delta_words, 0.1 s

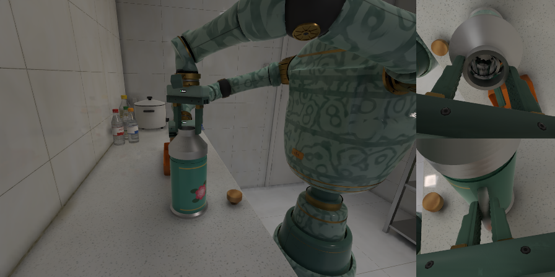R -72 252 622, 15 66 -74, -98 0 -20, 14. L -55 146 540, 0 100 -1, -91 0 42, 55. Base. Camera 412, 1 31 95, 100 -2 0

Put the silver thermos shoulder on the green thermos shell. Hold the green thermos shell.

R right 0 tipaway 0 close 14 L right 1 down 5 near 1 close 10 B500500500
